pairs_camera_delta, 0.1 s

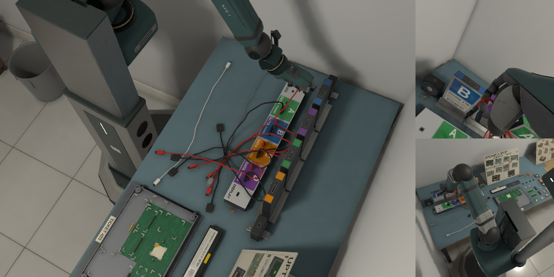R 286 -150 1454, 21 36 91, 86 38 -35, 0, tips 17 36 107, 19 53 110, 6 45 63. Base. Camera 1431, -7 -44 -89

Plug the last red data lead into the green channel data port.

position x=-12 y=-7 z=+45 rotation rx=+0.6 ry=+1.0 rz=-1.4 grip=+1 thumb thumb_x=+4 thumb_y=+23 thumb_z=-16 index index_x=+5 index_y=-22 index_z=-19 middle middle_x=+0 middle_y=+0 middle_z=+0 | base forward=+0 left=+0 turn_left=+0.0
